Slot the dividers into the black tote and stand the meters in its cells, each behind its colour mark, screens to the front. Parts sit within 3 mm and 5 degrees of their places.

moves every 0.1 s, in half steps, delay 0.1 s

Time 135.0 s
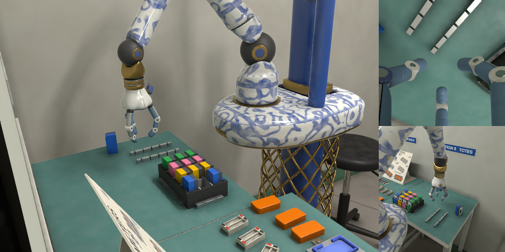C522 R454610509500600501563501423048t500468646i528516647m472516647e502489541

R419500579500490500500
R423504576500490500500
R430510567501492503500
R448518550501494503500
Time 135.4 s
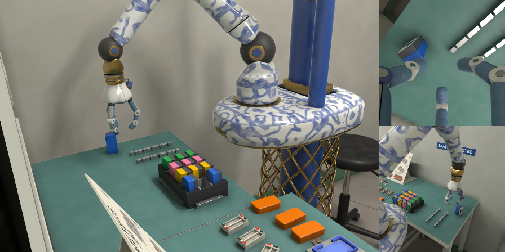C522 R437610526500600500568500427048t500468646i528516647m472516647e495495552

R469522532
R485516514499498502500
hold
hold
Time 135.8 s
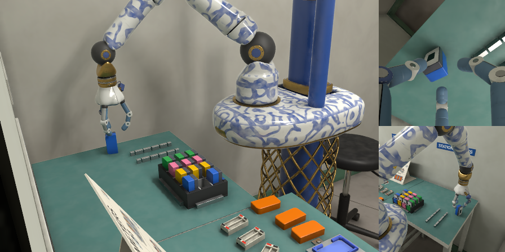C522 R431614532500600500570500429048t500468646i528516647m472516647e490500556

hold
hold
hold
R500510500
R499520502t500502500i498499500m503498500
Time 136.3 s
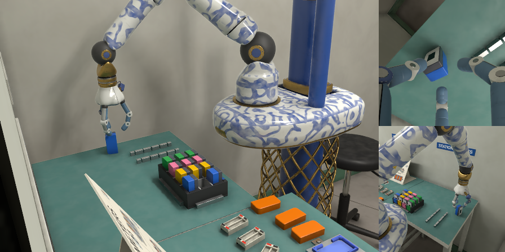C522 R431614532499600500570501429048t500468646i528516647m472516647e490500555

R499522502t500508500i493496500m508495500
R500518500500502500500t500511500i490494500m511494500
R500512500t500511500i490494500m510494500
R500506500t500502500i495497500m502499499
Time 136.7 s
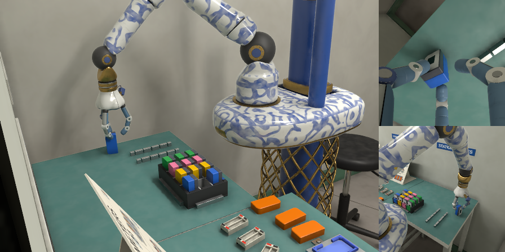C522 R431618532499600500570501428035t500475646i523513647m478513647e488502555

Rt500501500m503498499
Rt500504498i497498498m507494497
Rt500508497i493496496m511492495
Rt500510497i492495496m512492495
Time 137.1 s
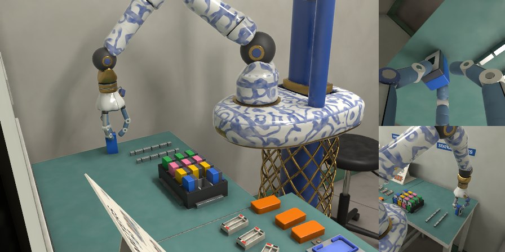C522 R431619532499600500570501428029t500476647i518510646m480513647e488503555

R500498500t500509497m510491495
R500482500
R501462498i498499499m507489495
R510436489500504500500
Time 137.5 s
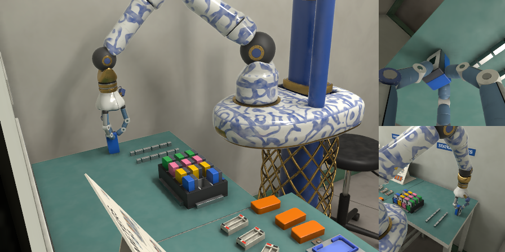C522 R431618532499600500570501428022t500478647i512506643m483514647e489502555

R523418476500512500500
R545412454500524500500m507488495
R564418433501534498500
R575442419501538498500
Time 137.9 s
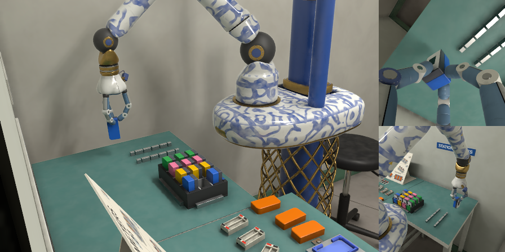C522 R436602527499600500563501422022t500477647i512506643m483513647e498492552

R579466414501542498500i498500499m506488495
R581486415499544497500
R581496413498542499500
R581500413500542500500
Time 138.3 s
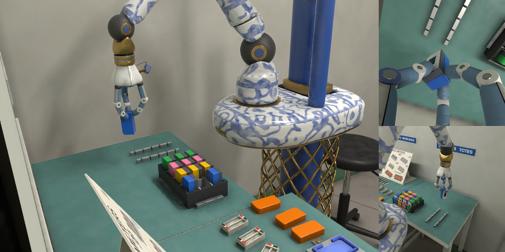C522 R452593509499600501536501407023t500477647i511507643m482513647e510483542

R581500415500542500500
R581498415499542497500t500509496i500499500m507488496
R579498414499544497500
R578500416498544499500
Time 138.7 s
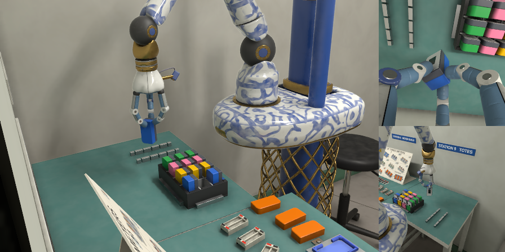C522 R470593490499600501505501400023t500477647i511507643m481512647e518480533

R578500416498542499500i498499499m508488495
R580500417500542500500
R580500417500542500500
R577506418498542499500i499500500
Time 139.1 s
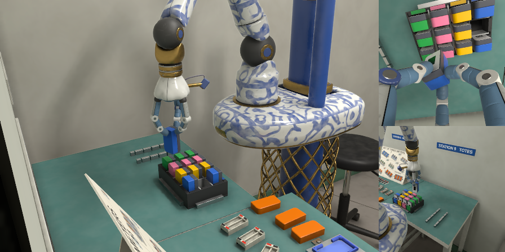C522 R487593472499600501473500404023t500478647i511506643m480512647e523479525

R569514424498538499500
R552526443498528499500
R533530464498518499500
R515520486
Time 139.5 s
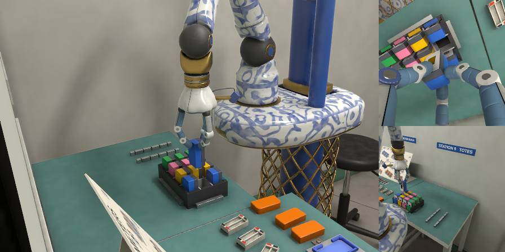C522 R502596456499600501449500414023t500478647i511507643m480512647e524482515

R503506497
hold
hold
R499518502500498500500
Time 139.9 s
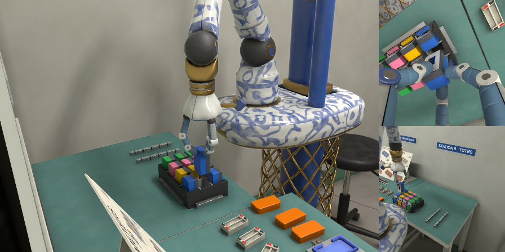C522 R504599454499600500446499416023t500478647i511507643m480512647e524483512

R501534503499494502500
R500536500
R500528500
R502528501
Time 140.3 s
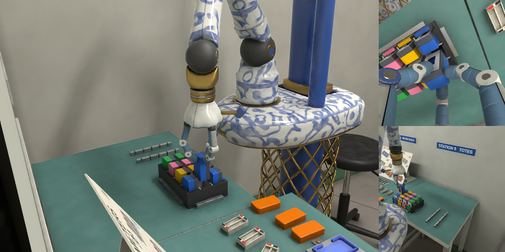C522 R504605454498600500448499415023t500478647i511507643m480512647e522485510

R500528500
R499522502
R499514502500502500500
R499514502
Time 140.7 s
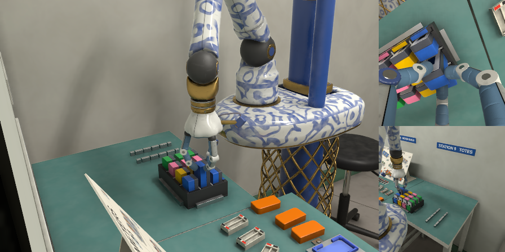C522 R504611454498600500448499415023t500478647i511507643m480512647e520488506

R500516500t500506498m507492497
R501512498t500502499i500499500m502497499
R500506500t500499500i501500500m499500500
Rt500499500i501501500m499500500
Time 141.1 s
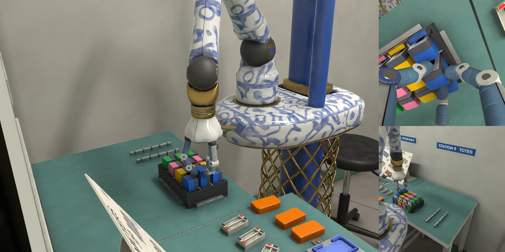C522 R504614454498600500447499415023t500477647i511507643m480512648e519489505

Rt500498500i502502500m498501500
Ri503502500
Rt500494499i508504501m495502499
Rt500495500i511506502
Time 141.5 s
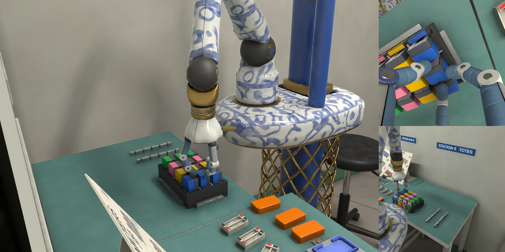C522 R504614454498600500447499415028t500475647i512508643m478514648e519489505

Ri510506503
R502496501t500499500i507504502
R508482507i504502502
R518464514i503501501m501500500
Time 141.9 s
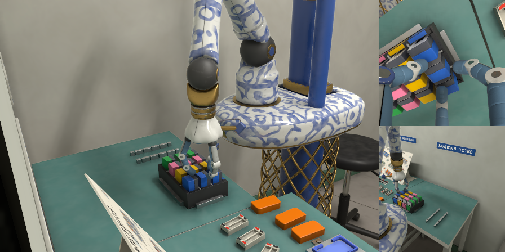C522 R504613454498600500447499415042t500470647i524514646m474515647e520488506

R533442528m501500500
R546424538
R553414545501500498500
R551416542t500497500i503502500m498501500
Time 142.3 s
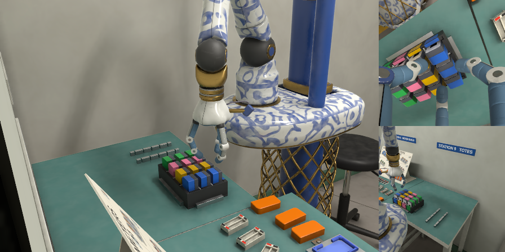C522 R511602459498600499447498415043t500470646i526514647m474515647e528481514

R540434532t500492500i507505500m493504500
R527454521t500487500i511507500m489506500
R512476508t500490500
hold
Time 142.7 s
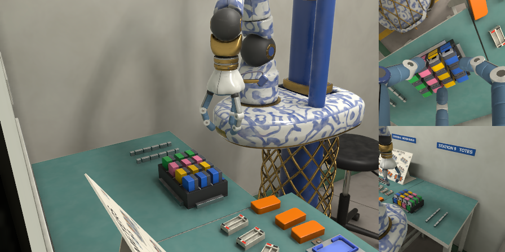C522 R520587467498600499447499415061t500460647i533519647m467519647e541474528

R500500500501500498500
hold
hold
hold
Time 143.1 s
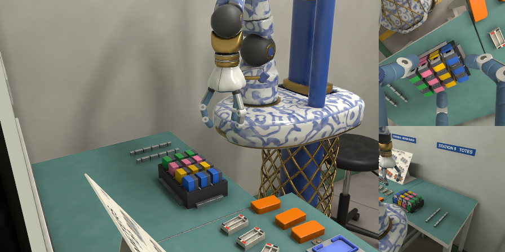C522 R520587467499600500447499415069t500457646i537521647m463521647e541474528

hold
hold
hold
hold
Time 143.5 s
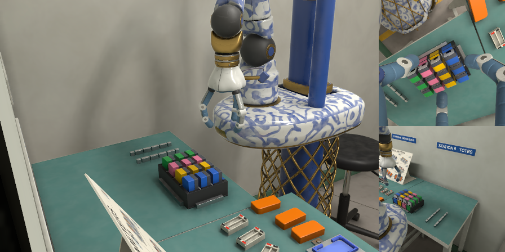C522 R520587467499600500447499415069t500457646i537522647m463521647e541474528

hold
hold
hold
hold
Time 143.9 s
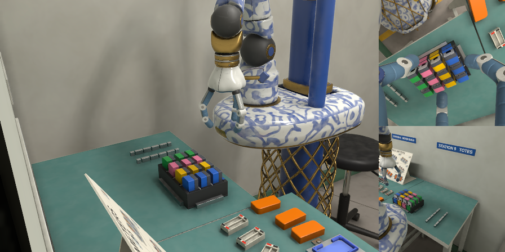C522 R520587467499600500447499415069t500457646i537522647m463521647e541474528

done
